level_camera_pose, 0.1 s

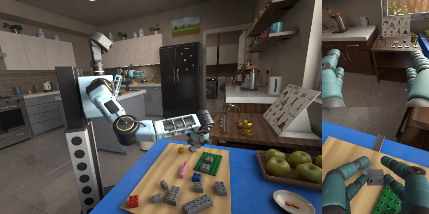R 168 362 723, 3 73 68, 100 0 -5, 18, tips 19 -18 131, 19 16 131, -19 22 132, -19 -22 132. L -169 15 1422, 97 19 -14, -16 14 -98, 112, tips 19 66 131, 19 -66 131, -19 -66 131, -19 66 131. Base. Camera 439, -1 23 97, 100 6 0
R542590431503573568600500495018t500500500i500500500m500500500r500500500 L458504606597519486484514402112t500500500i500500500m500500500r500500500 B500500500

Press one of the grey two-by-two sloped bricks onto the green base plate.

R549590425519573566596500473014t500504499i500495498m500491497r500508497
